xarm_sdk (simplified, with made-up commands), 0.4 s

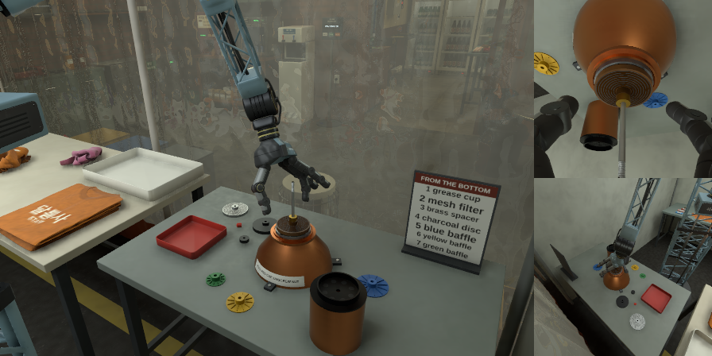R 510 -515 195, -31 -30 -90, 69 -72 0, 106, tips 0 -66 176, 30 125 157, 0 63 178, -30 125 157. Camera -402 -689 693, 88 22 -42, 22 -97 -3
arm.set_servo_cartesian([509.5, -515.0, 194.7, 179.8, 25.9, 43.9])
arm.set_gripper_position(590)
arm.move_thumb(0.0, -65.7, 175.8)
arm.move_index(30.3, 125.0, 156.7)
arm.move_middle(0.0, 63.3, 178.1)
arm.move_ring(-30.3, 124.6, 156.9)

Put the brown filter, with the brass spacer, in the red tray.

arm.set_servo_cartesian([492.1, -532.2, 145.8, 179.8, 25.8, 43.9])
arm.set_gripper_position(591)
arm.move_thumb(0.0, -65.0, 175.9)
arm.move_index(30.3, 125.0, 156.5)
arm.move_middle(0.0, 63.1, 178.4)
arm.move_ring(-30.3, 123.8, 157.4)
